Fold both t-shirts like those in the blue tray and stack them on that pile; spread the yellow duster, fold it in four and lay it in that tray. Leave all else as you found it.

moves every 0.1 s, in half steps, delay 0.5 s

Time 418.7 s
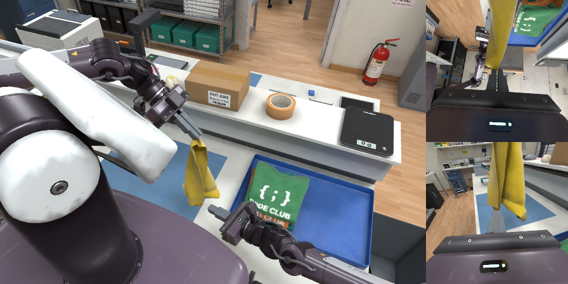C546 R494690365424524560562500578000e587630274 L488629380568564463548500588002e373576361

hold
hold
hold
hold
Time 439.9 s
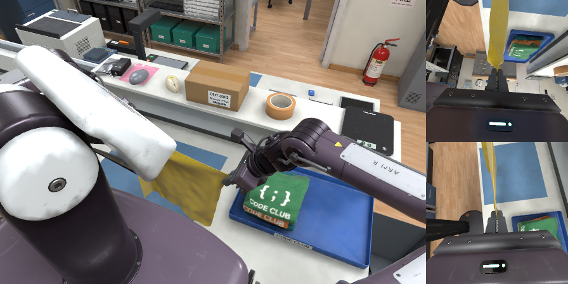C546 R504656366449582525544500590002e589588292 L448646390566569471540500591002e357591348

hold
hold
hold
hold
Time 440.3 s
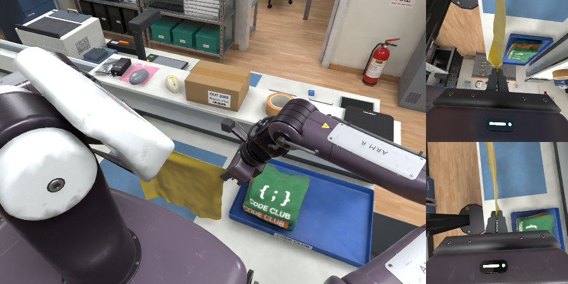C546 R504653366455587521543500590002e586583296 L447649391565570471540500592002e357591347

hold
hold
hold
hold
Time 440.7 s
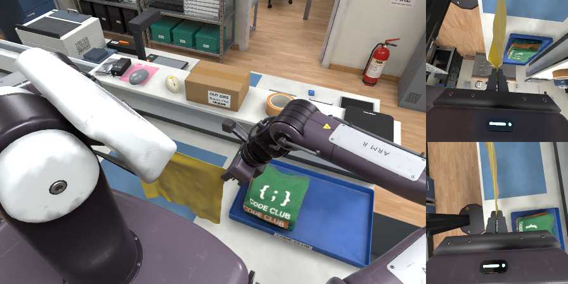C546 R504652366455587521543500590002e586583296 L447649391565570472540500592002e357591347

hold
hold
hold
hold
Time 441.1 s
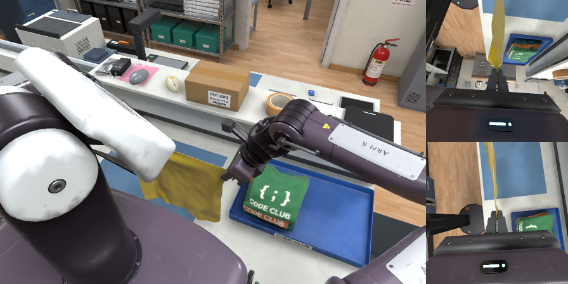C546 R504653366455587521543500590002e586583296 L447649391565570472540500592002e357591347

hold
hold
hold
hold
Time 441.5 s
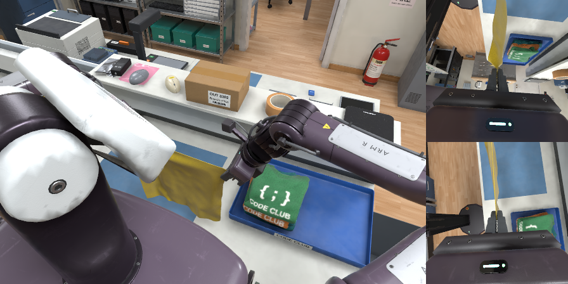C546 R504653366455587521543500590002e586583296 L447649391565570472540500592002e357591347

hold
hold
hold
hold
